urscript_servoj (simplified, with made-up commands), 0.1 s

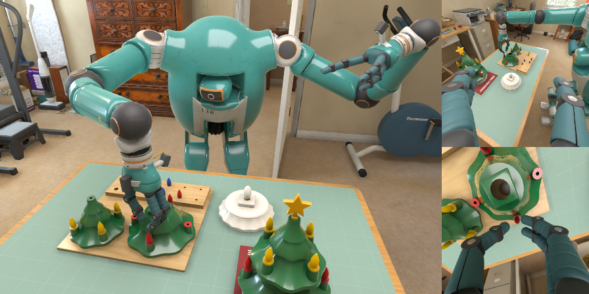R joints 96 50 -59 69 80 -93 -16, 630 -200 106, 1 1 -100, 58 81 1, 18, tips 0 -18 146, 12 17 147, -12 18 147. L joints 43 63 34 107 -56 95 -127, 428 290 365, 19 -90 -40, -98 -19 -4, 126, tips 0 75 145, 12 -74 147, -12 -74 147. Torso joints 386. Base. Camera 1129 -82 553, -87 8 -48, 8 100 1
right: servoj([1.6805, 0.8659, -1.0220, 1.2055, 1.3907, -1.6162, -0.2714])
right: rq_move(218)
right: set_thumb([0.000, -0.018, 0.146])
right: set_index([0.012, 0.017, 0.147])
right: set_middle([-0.012, 0.018, 0.147])
left: servoj([0.7490, 1.0927, 0.5881, 1.8663, -0.9836, 1.6645, -2.2101])
left: rq_move(0)
left: set_thumb([0.000, 0.075, 0.145])
left: set_index([0.012, -0.074, 0.147])
left: set_middle([-0.012, -0.074, 0.147])
set_torso([0.386])
set_base([0.000, 0.000, 0.0000])

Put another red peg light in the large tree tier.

right: servoj([1.6472, 0.9199, -0.9919, 1.3868, 1.4071, -1.6520, -0.0395])
right: rq_move(217)
